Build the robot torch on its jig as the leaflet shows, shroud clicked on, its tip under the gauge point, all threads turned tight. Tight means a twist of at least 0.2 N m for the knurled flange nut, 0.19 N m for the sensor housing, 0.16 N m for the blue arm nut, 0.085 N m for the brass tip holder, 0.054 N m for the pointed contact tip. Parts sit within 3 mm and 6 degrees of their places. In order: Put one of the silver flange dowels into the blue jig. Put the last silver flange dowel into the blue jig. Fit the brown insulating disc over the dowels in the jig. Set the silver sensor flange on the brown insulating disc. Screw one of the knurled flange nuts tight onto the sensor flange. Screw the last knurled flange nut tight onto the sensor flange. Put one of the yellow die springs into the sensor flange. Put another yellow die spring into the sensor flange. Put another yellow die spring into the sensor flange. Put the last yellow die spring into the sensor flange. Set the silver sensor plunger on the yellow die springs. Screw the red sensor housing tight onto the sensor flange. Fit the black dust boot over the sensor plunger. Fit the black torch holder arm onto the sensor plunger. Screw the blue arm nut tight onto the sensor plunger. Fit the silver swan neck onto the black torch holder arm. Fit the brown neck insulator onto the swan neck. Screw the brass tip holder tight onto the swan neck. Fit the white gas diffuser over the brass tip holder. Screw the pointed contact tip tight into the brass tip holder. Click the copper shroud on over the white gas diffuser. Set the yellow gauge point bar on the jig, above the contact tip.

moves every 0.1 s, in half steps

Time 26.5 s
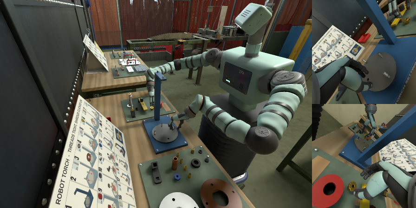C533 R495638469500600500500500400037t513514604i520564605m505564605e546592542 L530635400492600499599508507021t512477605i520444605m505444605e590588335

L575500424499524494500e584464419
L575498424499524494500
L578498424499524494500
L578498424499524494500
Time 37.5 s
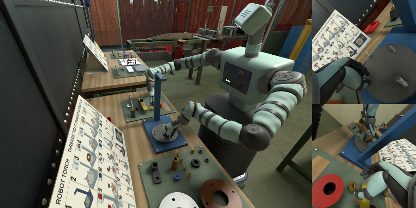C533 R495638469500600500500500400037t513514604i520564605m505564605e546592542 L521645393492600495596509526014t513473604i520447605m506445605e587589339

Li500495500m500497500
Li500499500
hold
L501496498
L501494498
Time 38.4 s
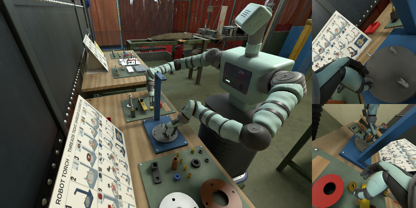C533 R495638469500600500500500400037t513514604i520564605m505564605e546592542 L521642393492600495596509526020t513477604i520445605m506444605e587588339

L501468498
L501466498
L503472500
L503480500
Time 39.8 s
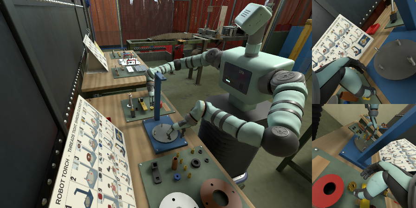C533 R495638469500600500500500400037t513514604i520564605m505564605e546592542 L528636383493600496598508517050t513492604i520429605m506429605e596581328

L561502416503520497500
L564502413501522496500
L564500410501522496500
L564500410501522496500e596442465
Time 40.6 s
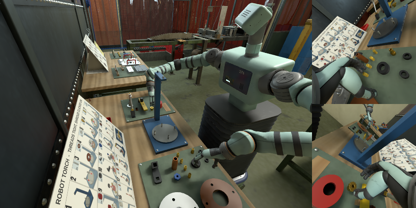C533 R495638469500600500500500400037t513514604i520564605m505564605e546592542 L558638343497600499598502482057t513495604i520426605m506426605e638559311

L564502413501522496500
L559500419501520496500
L551500425500518497500
L549500431500516497500
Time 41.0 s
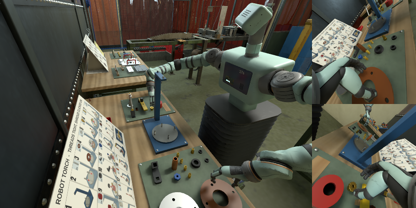C533 R495638469500600500500500400037t513514604i520564605m505564605e546592542 L570638325499600499595501468057t513495604i520426605m506426605e649550313

L550500432500518497500
L543498442501516498500
L530498460502512501500
L519498477500508500500
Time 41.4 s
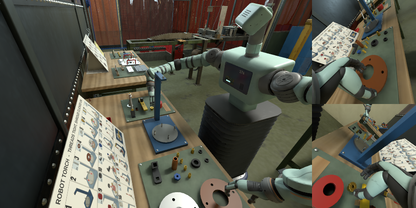C533 R495638469500600500500500400037t513514604i520564605m505564605e546592542 L579639314500600500591501458057t513495604i520426605m506426605e654549314

hold
L503496500
hold
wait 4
L500498503
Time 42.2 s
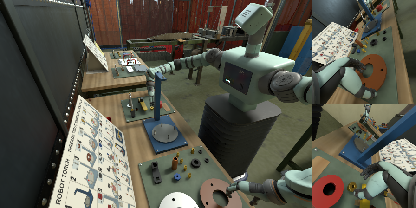C533 R495638469500600500500500400037t513514604i520564605m505564605e546592542 L579638313500600500591500458057t513495604i520426605m506426605e654549314

hold
hold
hold
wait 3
L500508500
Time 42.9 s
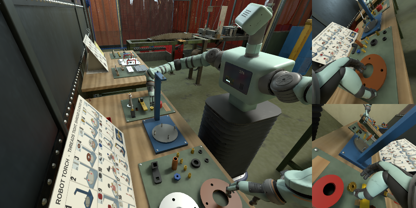C533 R495638469500600500500500400037t513514604i520564605m505564605e546592542 L579639313500600500591500458057t513495604i520426605m506426605e654549314

L496518499
L496530499
L497538500500502500500
L499534502
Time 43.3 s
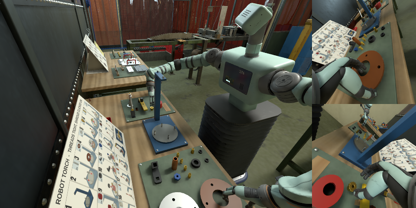C533 R495638469500600500500500400037t513514604i520564605m505564605e546592542 L578647313500600500590500457057t513495604i520426605m506426605e651553313

L502524501
L503510500
L502500501
hold
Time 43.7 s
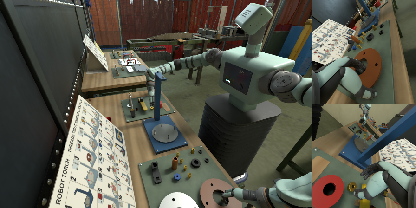C533 R495638469500600500500500400037t513514604i520564605m505564605e546592542 L578649313500600500590500457057t513495604i520426605m506426605e650556312

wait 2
Lt500493500i500506500m500505500
hold
Lm500505500
Lt500495500i500505500m500505500
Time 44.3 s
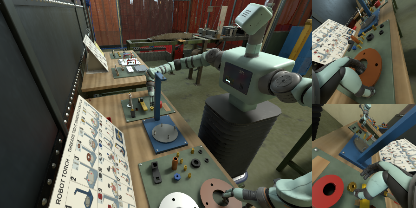C533 R495638469500600500500500400037t513514604i520564605m505564605e546592542 L578649313500600500590500457046t513490604i520431605m506431605e650556312

Lt500496500i500505500m500505500
Lt500501500i500505500m500505500
Lt500497500i499501500m500501500
Lt501489499i499504500m500504499
Lt501481497i499507499m500507498
Lt501480497i499509499m499508498
L502494501t501480496i499511498m499510497
L502490501
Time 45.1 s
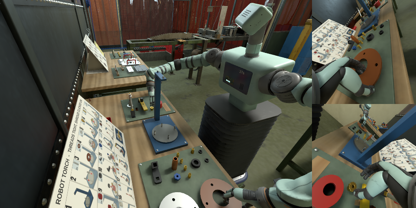C533 R495638469500600500500500400037t513514604i520564605m505564605e546592542 L578649313500600500590500457041t512487604i520434605m505434605e650556312

L502482501
L502474501m500510498
L498466506
L492456516
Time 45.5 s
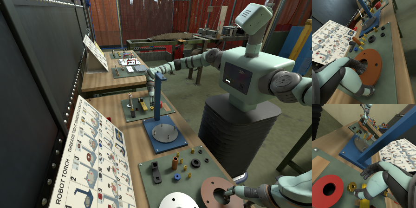C533 R495638468500600500500500400037t513514604i520564605m505564605e546592542 L578645313500600500590500457040t512487604i520434605m505434605e651553313

L482452537
L469454560
L461460576
L456462583
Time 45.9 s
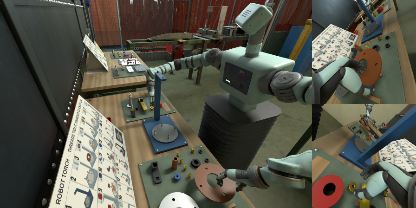C533 R495638469500600500500500400037t513514604i520564605m505564605e546592542 L571635325500600500590499457040t512487604i520434605m505434605e651549313

L453464586
L455470587
L453474588
L453478588
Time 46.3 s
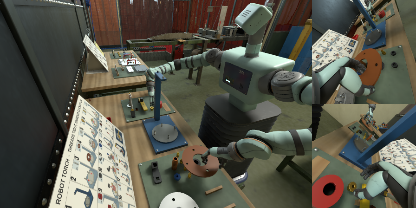C533 R495638469500600500500500400037t513514604i520564605m505564605e546592542 L560629344501600500590499457040t512487604i520434605m505434605e642551312

L455482587
L453482588
L453482588
L455482590
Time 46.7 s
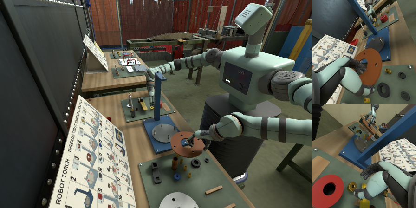C533 R495638469500600500500500400037t513514604i520564605m505564605e546592542 L549626363501600500590499457040t512487604i520434605m505434605e626556313

L455482590
L453482588
L453482588e411512536
L455482587e413508543
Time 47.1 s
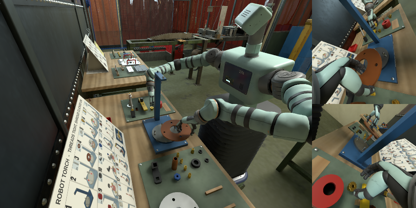C533 R495638469500600500500500400037t513514604i520564605m505564605e546592542 L540623380501600500590499457040t512487604i520434605m505434605e607560319

L457482581e422508545
L464484572502498501500
L474494554
L485508531
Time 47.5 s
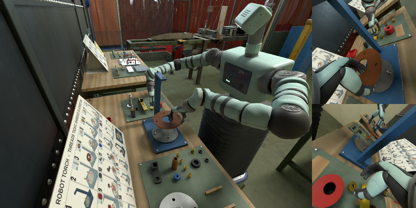C533 R495638469500600500500500400037t513514604i520564605m505564605e546592542 L530621397501600500591499458040t512487604i520434605m505434605e592562328

L494512513
hold
hold
hold
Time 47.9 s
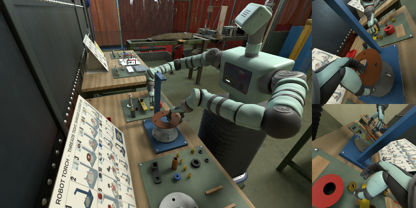C533 R495638469500600500500500400037t513514604i520564605m505564605e546592542 L528623400501600500591499458040t512487604i520434605m505434605e590564330

L503498500
hold
hold
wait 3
L504496498
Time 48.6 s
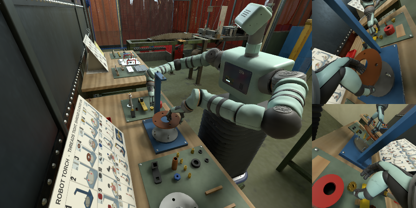C533 R495638469500600500500500400037t513514604i520564605m505564605e546592542 L529623400501600500591500458040t512487604i520434605m505434605e590564330

hold
hold
L501496498
hold
hold
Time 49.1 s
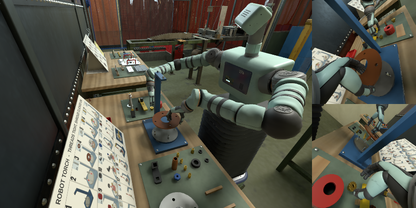C533 R495638469500600500500500400037t513514604i520564605m505564605e546592542 L528623400501600500591500458040t512487604i520434605m505434605e591564329

hold
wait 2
L503498500499500504500
L502502501498500506500
L502518501499502504500
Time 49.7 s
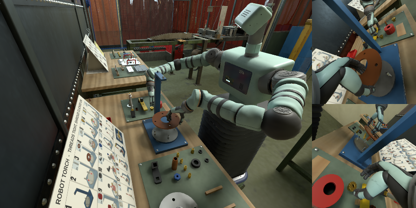C533 R495638469500600500500500400037t513514604i520564605m505564605e546592542 L528624400498600499591501458040t512487604i520434605m505434605e591565329

L503534500499502504500
L501540498
L501542498
L503538500
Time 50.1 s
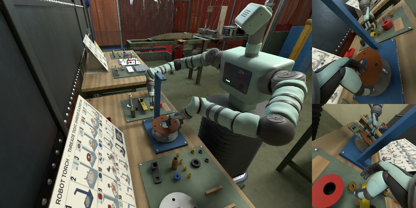C533 R495638469500600500500500400037t513514604i520564605m505564605e546592542 L528634400497600499590502457040t512487604i520434605m505434605e591571330

L503530500
L503514500
L503502500
hold
hold
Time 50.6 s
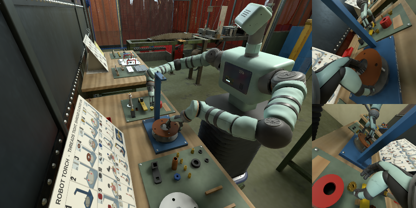C533 R495638469500600500500500400037t513514604i520564605m505564605e546592542 L528637400497600499590502457040t512487604i520434605m505434605e591575331

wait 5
L503498500501498498500
L503502500
L503504500
L503504500
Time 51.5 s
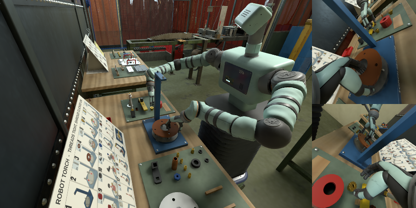C533 R495638469500600500500500400037t513514604i520564605m505564605e546592542 L528638400498600499591502458040t512487604i520434605m505434605e591576331

L503504500
L503504500
L503504500
L501502498
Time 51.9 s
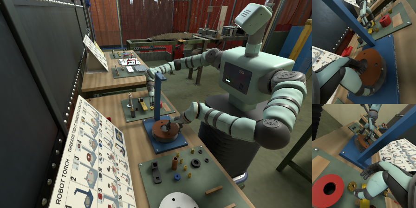C533 R495638469500600500500500400037t513514604i520564605m505564605e546592542 L528640400498600499591502458040t512487604i520434605m505434605e591577331

hold
hold
hold
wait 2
L503498500
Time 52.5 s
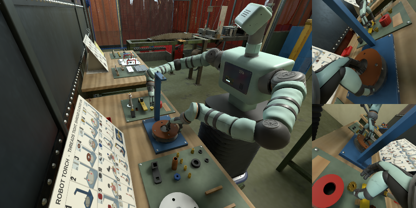C533 R495638469500600500500500400037t513514604i520564605m505564605e546592542 L528641400498600499591502458040t512487604i520434605m505434605e591577331

L503502500
L503504500
L503506500
L503506500
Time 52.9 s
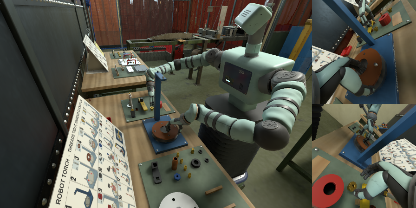C533 R495638469500600500500500400037t513514604i520564605m505564605e546592542 L528642400498600499591502458040t512487604i520434605m505434605e591578331

L503506500
L503506500
L503506500
L503506500
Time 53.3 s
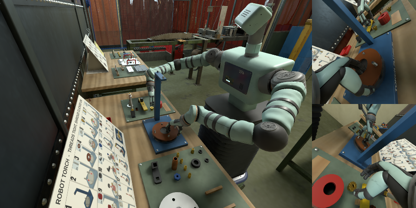C533 R495638469500600500500500400037t513514604i520564605m505564605e546592542 L528645400498600499591502458040t512487604i520434605m505434605e591580332

L503506500i500510499
L503506500
L503506500
L503504500
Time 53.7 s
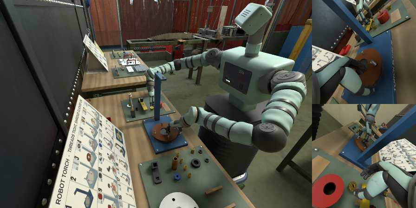C533 R495638469500600500500500400037t513514604i520564605m505564605e546592542 L528646400498600499591502458040t512487604i521434605m505434605e591581332

hold
hold
hold
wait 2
Lt500490499i500505500m500505499
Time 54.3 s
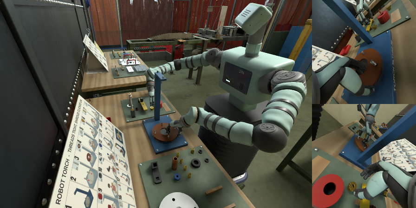C533 R495638469500600500500500400037t513514604i520564605m505564605e546592542 L528646400497600499591502458040t512487604i521434605m505434605e591581332

L503498500t500501500i500501500m500501500
Li500499500m500499500
L503498500t500501500i500498500m500498500
Lt500501500i500497500m500497500
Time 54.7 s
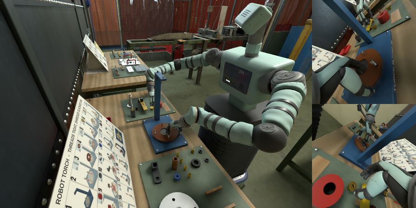C533 R495638469500600500500500400037t513514604i520564605m505564605e546592542 L528646400498600499591502458044t512489604i521433606m505433605e591581332

L503494500t500502500i500497500m500497500
L503488500t500505500i500494500m500494500
L503480500m500496500
L501470498i499497500e493474499
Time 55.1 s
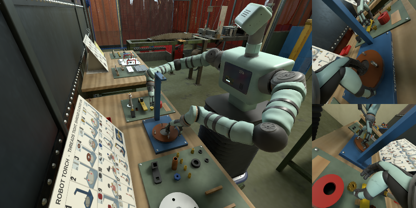C533 R495638469500600500500500400037t513514604i520564605m505564605e546592542 L528644400498600499591502458053t512493604i521428606m505428605e591580331

L501464498t501501500
L503468500
L503476500i500501500
L503486500
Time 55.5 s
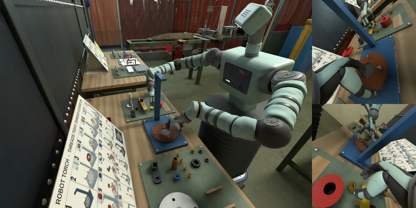C533 R495638469500600500500500400037t513514604i520564605m505564605e546592542 L528639400498600499591502458055t513494604i520427606m506427605e591575331

hold
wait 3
Li500499500m500501500
Lt500504500i498495500m499510497
Lt500510500i496489500m499528483
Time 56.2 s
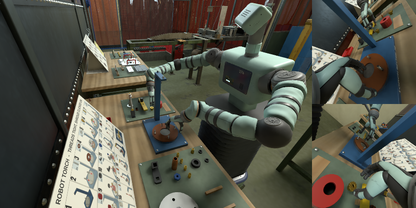C533 R495638469500600500500500400037t513514604i520564605m505564605e546592542 L528638400498600499591502458054t513496604i519425606m505433604e591575331

Lt500514499i495487499m499533467
Lt500513499i495489498m500524465
Li498494499m500509476
Li498497499m501503491
